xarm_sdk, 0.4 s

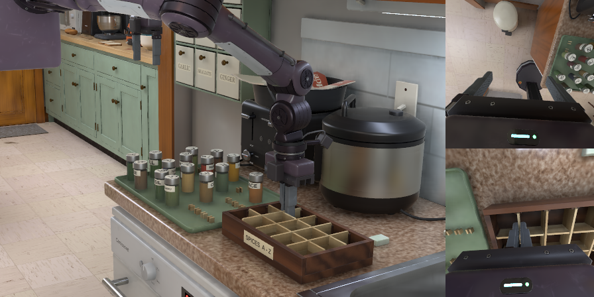R 475 -460 49, 2 0 -100, -4 -100 0, 3. L 510 241 292, 0 0 -100, 0 -100 0, 110. Base. Camera -370 -1468 527, 54 80 -25, 83 -55 1
right.set_servo_cartesian([475.3, -460.1, 48.9, 179.8, -0.9, -2.5])
right.set_gripper_position(22)
left.set_servo_cartesian([509.6, 240.9, 291.6, -179.9, 0.1, 0.0])
left.set_gripper_position(850)
base.move(0.0, 0.0, 0.0)

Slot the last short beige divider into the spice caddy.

right.set_servo_cartesian([475.9, -459.7, 47.7, 179.8, -0.9, -2.5])
right.set_gripper_position(123)
left.set_servo_cartesian([509.9, 241.0, 291.5, -180.0, 0.1, 0.0])
base.move(0.2, -0.1, 0.0)
